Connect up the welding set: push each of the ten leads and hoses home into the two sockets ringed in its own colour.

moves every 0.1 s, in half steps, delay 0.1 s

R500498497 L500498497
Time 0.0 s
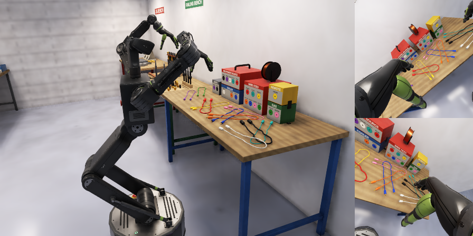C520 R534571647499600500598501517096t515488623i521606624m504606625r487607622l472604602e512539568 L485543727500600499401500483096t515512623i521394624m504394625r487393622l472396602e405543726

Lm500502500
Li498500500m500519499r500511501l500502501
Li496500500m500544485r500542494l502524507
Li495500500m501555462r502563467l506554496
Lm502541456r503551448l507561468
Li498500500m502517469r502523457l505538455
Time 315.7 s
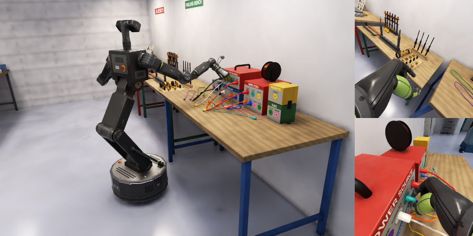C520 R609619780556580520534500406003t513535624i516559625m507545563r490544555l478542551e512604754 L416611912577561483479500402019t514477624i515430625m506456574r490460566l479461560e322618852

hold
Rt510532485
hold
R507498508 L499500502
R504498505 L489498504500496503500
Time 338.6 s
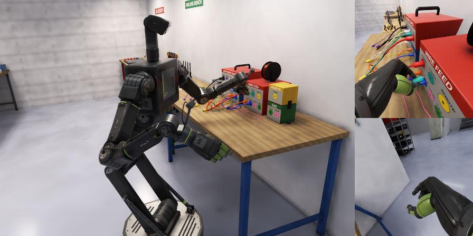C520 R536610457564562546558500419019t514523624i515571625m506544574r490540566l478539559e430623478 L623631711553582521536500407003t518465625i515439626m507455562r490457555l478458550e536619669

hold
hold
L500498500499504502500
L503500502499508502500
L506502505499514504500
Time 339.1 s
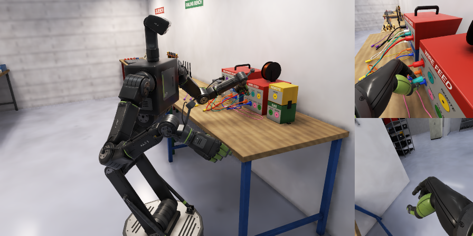C520 R536610457564562546558500419019t514523624i515571625m506544574r490540566l478539559e430623478 L624631711553583519534500406003t517465625i515439626m507455562r490457555l477458551e536619669

L511502506499518504500
L511500506499514504500
L509500504
Lt499482494m500500501r500500501l501500500
hold
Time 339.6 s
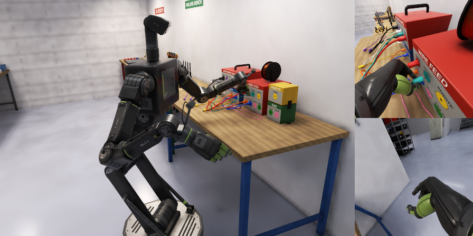C520 R536610458564562546558500419019t514523624i515571625m506544574r490540566l478539559e429623478 L627632712552584514525500403003t517465625i515439626m507455562r490457555l478458551e536617670

hold
hold
hold
L500496503501490496500
L503496502502484494500
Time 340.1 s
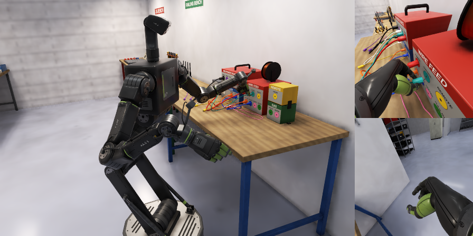C520 R536610458564562546558500419019t514523624i515571625m506544574r490540566l478539559e430623478 L627632712552584514526501403003t514465625i515439626m507455563r490457556l478458551e536617670

L504496501501488496500
L503498502
L503496502
L503496502
hold
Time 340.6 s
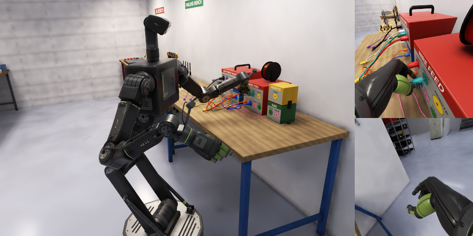C520 R536610457564562546558500419019t514523624i515571625m506544574r490540566l478539559e430623478 L628632713553583519533500405003t514465625i515439626m507455563r490457556l478458551e539616668

hold
hold
L501498498
L505498496t504479492i504523491
L510498497t505475490i505526489
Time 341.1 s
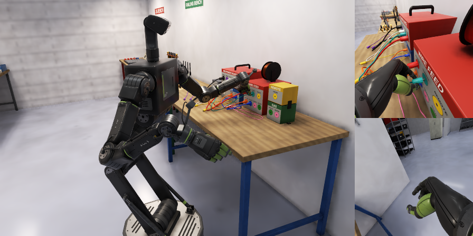C520 R536610458564562546559500419019t514523624i515571625m506544574r490540566l478539559e430623478 L629632713553583519533500405003t514465625i515439626m507455563r490457556l478458551e539616668

L511498498500500500500t506472488i506529487
L513498500t506469486i506532484
L514500501t506466484i507535482
Lt506465482i507536480
Lt507465483
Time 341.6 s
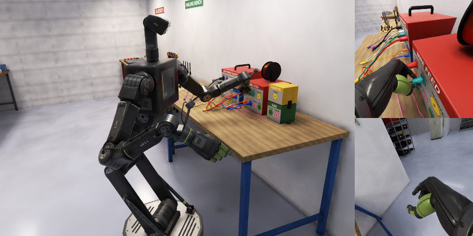C520 R536610457564562546559500419019t514523624i515571625m506544574r490540566l478539559e430623478 L630631713552583519534501406002t513464624i515439626m507455563r490457556l478458551e541614668

hold
hold
L506500495
L505502494
hold
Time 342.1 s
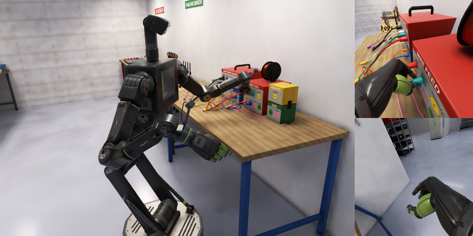C520 R536610458564562546559500419019t514523624i515571625m506544574r490540566l478539559e430623478 L630631713552583519534501406002t514463624i516439626m507455563r490457556l478458551e542614668

L509502494
L514500495
L518500496
L521502498
L522502497
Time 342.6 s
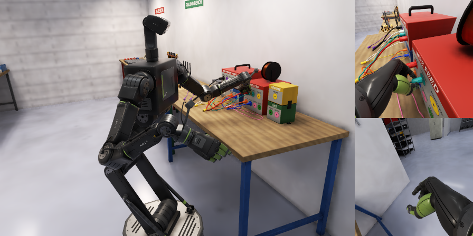C520 R536610457564561546559500419019t514523624i515571625m506544574r490540566l478539559e430623478 L631631713552583519534501406002t513463624i515438626m507455563r490457556l478458551e542614667

L520502497t508466483i508537481
L515500496
hold
hold
L510500497
L504500498
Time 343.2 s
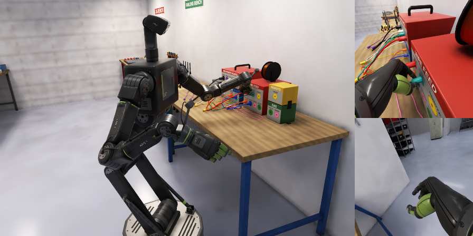C520 R536610458564561546559500419019t514523624i515571625m506544574r490540566l478539559e430623478 L631632713552583519534501406001t513463624i515438626m507455563r490457556l478458551e543613667

L501500498
L498500499t506474489i506529487
Lt502491497i502510497
Lt499501500i500499500
Lt499503500i500497500
